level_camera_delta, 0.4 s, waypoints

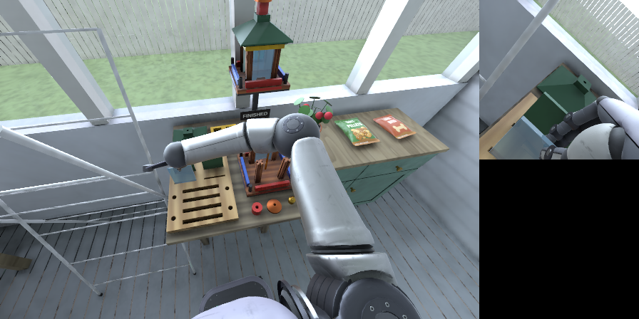R -221 520 384, -17 99 -3, -19 0 98, 0, tips 12 33 104, 18 44 105, 5 44 106, -8 34 53. Base. Head -15 51. Camera 1441, 0 78 63, 100 0 0

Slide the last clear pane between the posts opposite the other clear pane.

R508465499500500500500t506539475i498482491m498479486r500500498 B500500500
